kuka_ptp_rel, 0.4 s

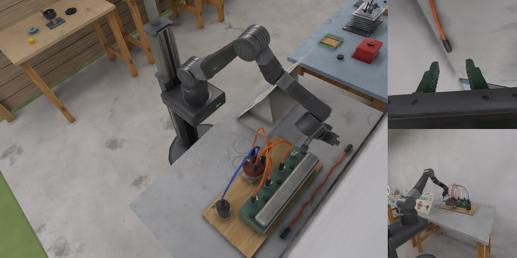R joints -9 56 60 44 45 74, 749 172 978, 34 55 -76, -94 13 -32, 44. Torso joints 530. Base. Camera 873 -585 1976, -50 32 -80, 68 72 -14

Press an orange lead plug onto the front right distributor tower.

PTP_REL {A1 -1.48, A2 9.66, A3 -13.11, A4 2.08, A5 5.47, A6 16.43}
